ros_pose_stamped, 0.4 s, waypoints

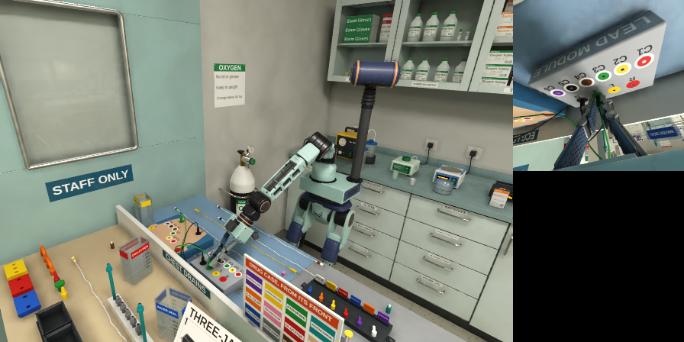R 820 21 921, 67 -20 -72, 22 97 -6, 10. Base. Camera 1354 719 1621, -69 -63 -36, -69 72 3
pose: {position: {x: 0.8203, y: 0.0206, z: 0.9207}, orientation: {x: 0.091, y: 0.922, z: -0.070, w: 0.369}}
gripper: {position: 0.0104}
base: {forward: 0.0000, left: 0.0000, turn_left: 0.000}

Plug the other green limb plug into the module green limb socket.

pose: {position: {x: 0.8188, y: 0.0196, z: 0.8969}, orientation: {x: 0.091, y: 0.931, z: -0.071, w: 0.345}}
gripper: {position: 0.0003}
base: {forward: 0.0002, left: 0.0002, turn_left: 0.000}
